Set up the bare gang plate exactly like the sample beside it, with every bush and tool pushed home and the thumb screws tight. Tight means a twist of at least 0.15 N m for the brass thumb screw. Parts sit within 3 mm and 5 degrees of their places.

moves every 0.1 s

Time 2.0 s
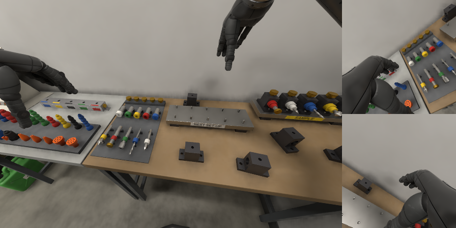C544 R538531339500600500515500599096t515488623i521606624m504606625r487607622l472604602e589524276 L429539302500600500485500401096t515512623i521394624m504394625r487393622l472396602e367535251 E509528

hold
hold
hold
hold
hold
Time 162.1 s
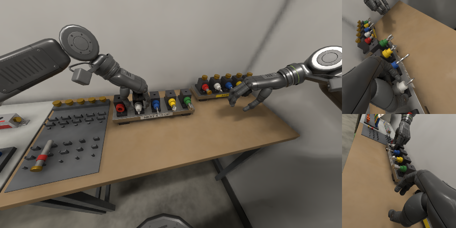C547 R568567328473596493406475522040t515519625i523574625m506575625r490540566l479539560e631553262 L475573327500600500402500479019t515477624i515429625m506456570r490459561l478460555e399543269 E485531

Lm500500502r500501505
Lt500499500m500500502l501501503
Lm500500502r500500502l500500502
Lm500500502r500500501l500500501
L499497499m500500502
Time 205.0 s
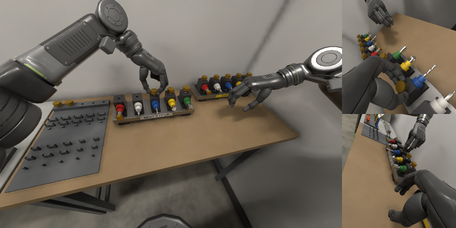C546 R567567329473596493406475522040t515519625i523574625m506575625r490540566l479539560e631553262 L488564341500600500401500489022t516473624i524436626m506436625r490457556l478458551e423540281 E485531

L499499498500450500500t500502500i500497500m500497500e466487485
L500498499501450500500t500503500i500497500m500497500
L500498499501452500500t500502500i500496500m500498500r500501502l500501501
L500498498501452499500r500503503l500501504
L500499498500452499500t499500500i500499499r500502506l500501503e511470495
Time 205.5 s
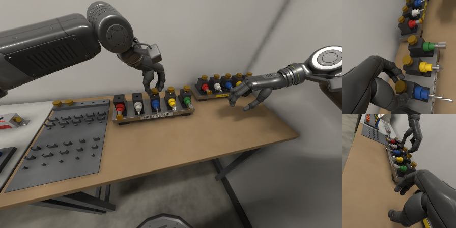C546 R568567328473596493406475522040t515519625i523574625m506575625r490540566l479539560e631553262 L488564340499600500448500415029t516475624i524431626m506432625r490458558l478459552e412530274 E485531

L499499499500451500500r500500504l501501505
L500498499500449500500r500500503
L500499499500447500500t500497500i500503500m500502500r500501505l501501505
L500499500500447500500t500495500i500504500m500504500e549484507
L499499499500451500500
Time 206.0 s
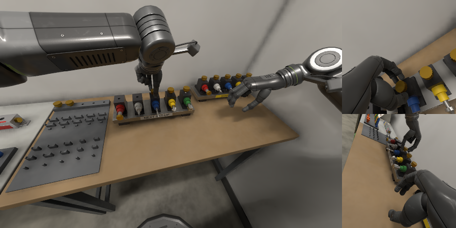C546 R567568329473596493406475522040t515519625i523574625m506575625r490540566l479539560e631553263 L488564341500600500540500408025t515473624i524433625m506433625r490460565l479461559e430517275 E485531

L499498498500470501500t500499500i499500500m500499500e530505508
L499498498500493501500t501491498i499502499m500502499r500499499l500500499
L499500499499519500500t502482494i499507498m500506497r500500497l500500497
L499499499499540500500t503473489i499512496m499512495l501500497
L498499499500551499500t503473489i499512497r500500497
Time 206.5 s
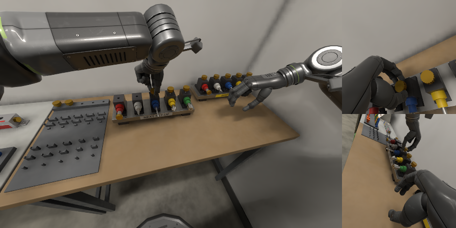C546 R567567328473596493406475522040t515519625i523574625m506575625r490540566l479539560e630553263 L488564340499600500536500407018t516469624i524436624m506436624r490460564l479461557e428520276 E485531

L498499499500553499500t502473489i498512496m499512495r500500497l501499498
L499499500500553500500t501474490m500511496r500500497l500500498e466522495
L499499500500553500500t500476491i498512496r500500497l500500498
L499499500500551499500t500478492i499510497m501509497r500500497l500500498
L499499500500549498500t499481494i499508498m500507498l500499498
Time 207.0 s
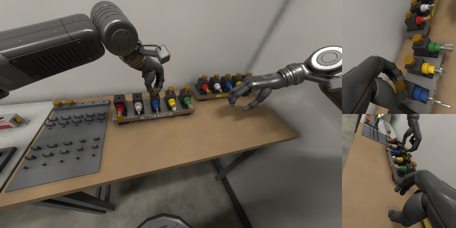C546 R568567329473596493406475522040t515519625i523574625m506575625r490540566l479539560e631553263 L488564340499600500444499417017t516469624i524437624m506437624r491460560l479460554e412532275 E485531

L499499500500549499500t499483494i499507498m500506498r500499498l500499498
L500499499500550499500t499486495i499506498m500505498l500499498
L500499499500551499500t498488496r499499498e531510514
L500499499500551499500i499505499m500504499
L500499499500538499500t499494499i499502500m500502500r500499500
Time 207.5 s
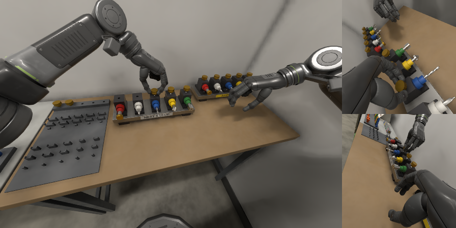C546 R568567329473596493406475522040t515519625i523574625m506575625r490540566l479539560e631553262 L488564340499600500400499495018t516469624i524436624m506436624r490459557l478459552e424540281 E485531

Lt500499500i500500501m499500500r501500501l500500501
L500499499500492499500t500501500i500499500m500499500e492498497
L499499499500468500500t500501500i500498500m500498500
L499499498500455500500t500501499i500497499m500497500
L500499498500451499500e467488485
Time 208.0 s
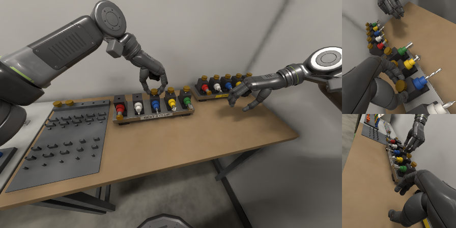C546 R567567329473596493406475522040t515519625i523574625m506575625r490540566l479539560e631553262 L488564341499600500405499469023t516472624i524434625m506434625r491459558l478459552e418539279 E485531

L500498498500451499500t500501500
L500498498500451499500t500502500r500501501l500501501
L501498498500452499500r499501502l501501502
L500499499500451500500t499502501i500500501m501499501l501502503e514470496
L500499499500450500500i500499501r499499504l501502503
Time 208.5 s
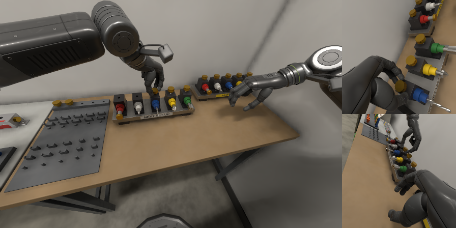C547 R568567328473596493406475522040t515519625i523574625m506575625r490540566l479539560e631553262 L488564340500600500466499406026t516474624i524432625m506433625r490460560l479460554e414525273 E485531

L500498499500449500500r500499504l500502503e534475503
L500499499500447500500t500497500i500502500m500503500r500500506l500500504
L499498499500447500500t500495500i500505500m500505500e549483506
L500499499500453500500t500498500i500502500m500502500e547496509
L500498498500471501500t501489497i499504499m500504498r500500499l500499500
